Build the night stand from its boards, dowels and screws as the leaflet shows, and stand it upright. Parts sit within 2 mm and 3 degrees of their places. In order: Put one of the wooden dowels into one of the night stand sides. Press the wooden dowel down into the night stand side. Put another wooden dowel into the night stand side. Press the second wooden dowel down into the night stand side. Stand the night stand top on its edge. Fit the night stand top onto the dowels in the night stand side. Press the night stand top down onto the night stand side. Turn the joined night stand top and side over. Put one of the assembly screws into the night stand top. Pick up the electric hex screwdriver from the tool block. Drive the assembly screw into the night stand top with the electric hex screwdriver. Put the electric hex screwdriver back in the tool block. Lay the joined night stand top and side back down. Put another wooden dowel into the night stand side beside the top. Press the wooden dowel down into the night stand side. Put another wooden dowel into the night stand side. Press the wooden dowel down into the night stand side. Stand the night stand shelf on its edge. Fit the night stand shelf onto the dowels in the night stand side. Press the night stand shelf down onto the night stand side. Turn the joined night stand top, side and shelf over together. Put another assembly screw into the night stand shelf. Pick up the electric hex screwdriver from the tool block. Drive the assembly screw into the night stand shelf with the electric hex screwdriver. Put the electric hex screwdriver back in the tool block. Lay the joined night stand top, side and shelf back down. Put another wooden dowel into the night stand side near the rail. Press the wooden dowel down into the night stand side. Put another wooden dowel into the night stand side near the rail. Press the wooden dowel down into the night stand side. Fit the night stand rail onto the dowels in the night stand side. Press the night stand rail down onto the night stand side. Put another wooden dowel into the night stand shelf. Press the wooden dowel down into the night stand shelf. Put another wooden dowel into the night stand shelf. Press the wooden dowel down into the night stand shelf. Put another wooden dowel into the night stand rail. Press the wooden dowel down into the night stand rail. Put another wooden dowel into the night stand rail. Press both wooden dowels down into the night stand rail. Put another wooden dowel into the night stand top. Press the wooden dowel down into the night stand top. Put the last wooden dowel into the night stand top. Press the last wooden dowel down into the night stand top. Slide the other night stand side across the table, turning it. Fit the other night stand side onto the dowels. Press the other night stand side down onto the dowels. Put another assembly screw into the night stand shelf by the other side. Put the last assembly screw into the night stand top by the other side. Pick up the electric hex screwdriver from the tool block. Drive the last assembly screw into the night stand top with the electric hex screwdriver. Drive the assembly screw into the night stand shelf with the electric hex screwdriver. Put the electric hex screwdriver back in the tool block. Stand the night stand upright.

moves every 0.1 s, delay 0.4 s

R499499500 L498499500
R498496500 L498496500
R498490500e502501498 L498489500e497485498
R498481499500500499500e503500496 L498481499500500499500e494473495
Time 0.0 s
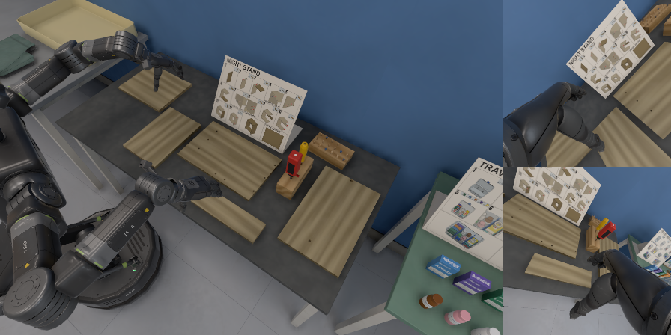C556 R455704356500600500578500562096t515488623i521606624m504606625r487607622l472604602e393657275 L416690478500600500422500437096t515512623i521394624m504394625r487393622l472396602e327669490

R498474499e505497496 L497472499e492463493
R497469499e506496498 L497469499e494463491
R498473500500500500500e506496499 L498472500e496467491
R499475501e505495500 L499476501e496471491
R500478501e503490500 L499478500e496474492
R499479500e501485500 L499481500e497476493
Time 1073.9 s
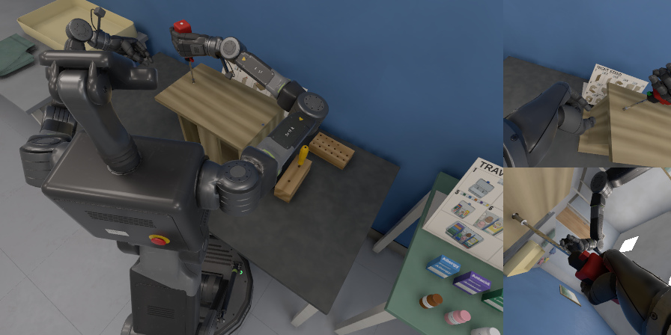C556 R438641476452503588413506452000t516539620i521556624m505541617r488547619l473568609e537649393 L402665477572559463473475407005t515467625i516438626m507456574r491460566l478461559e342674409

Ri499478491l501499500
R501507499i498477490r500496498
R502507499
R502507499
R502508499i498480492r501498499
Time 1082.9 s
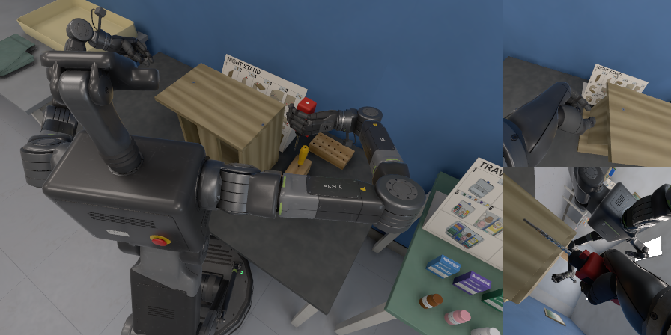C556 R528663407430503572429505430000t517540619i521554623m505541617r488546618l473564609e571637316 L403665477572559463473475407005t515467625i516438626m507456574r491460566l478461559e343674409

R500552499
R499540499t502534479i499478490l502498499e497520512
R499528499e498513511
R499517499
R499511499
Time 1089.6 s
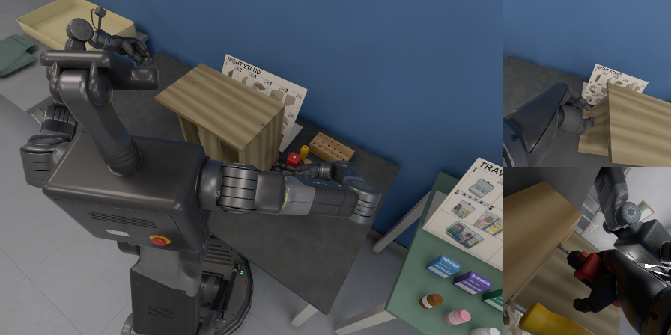C556 R527727407430505571429506430070t514504624i521589625m504589625r488589621l473589609e565669335 L403665477572559463473475407005t515467625i516438626m507456574r491460566l478461559e342674409

R535493470
R535493471
R533494473
R521496482
hold
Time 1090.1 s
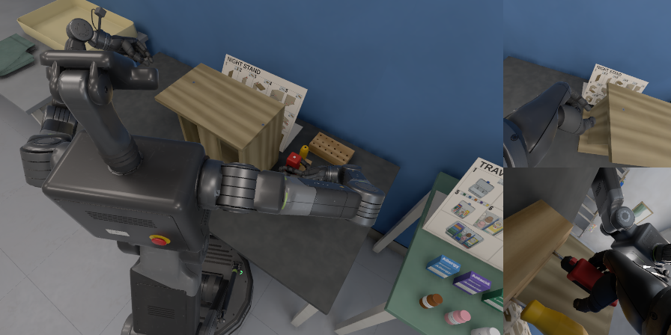C556 R535725401430506571429506430070t514504624i521589625m504589625r488589621l473588609e567666332 L403665477572559463473475407005t515467625i516438626m507456574r491460566l478461559e342674409

hold
hold
hold
hold
R499499500
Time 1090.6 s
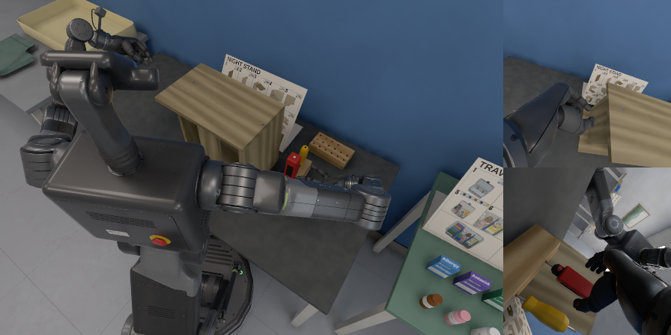C556 R548723390430505571429506430070t514504624i521589625m504589625r488589621l473588609e568664328 L403665476572559463473475407005t515467625i516438626m507456574r491460566l478461559e342674409

R499500500
hold
hold
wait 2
Lt500505501i500494501m499500504r499500501
Lt499518502i499479502m499495522r499502514l501502506
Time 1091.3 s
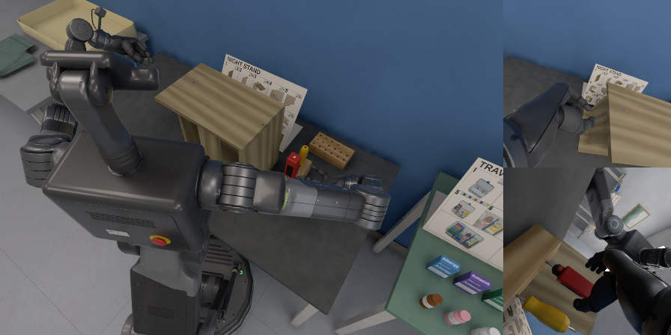C556 R547724391430505571429506430070t514504624i521589625m504589625r488589621l473588609e568664329 L403665477572559463473475407005t515467625i516438626m507456574r491460566l478461559e342674409

Lt500533501i502468501m497472543r498490539l501500525
Lt500537498i504466498m497449543r496456553l497476545
Lt501528496i506476496m497450526r498433538l492441538
Li504488497m501465507r499450515l492438516
Lm501483500r501474500l496463497
Lr500491499l500485494
hold
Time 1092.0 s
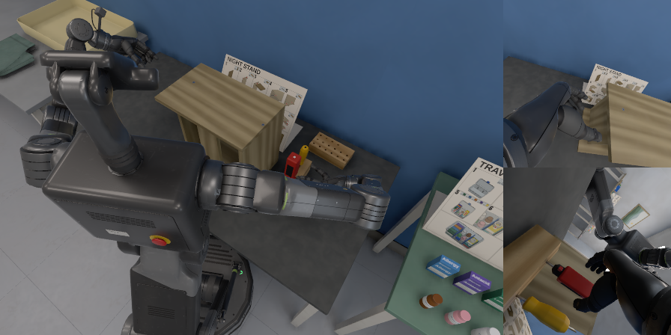C556 R547724391430505571429506430070t514504624i521589625m504589625r488589621l473588609e568664329 L403665477572559463473475407078t515503625i518401626m503420623r487436617l478451599e342674409

hold
B499503497
B495508490
B490516481
B486525472
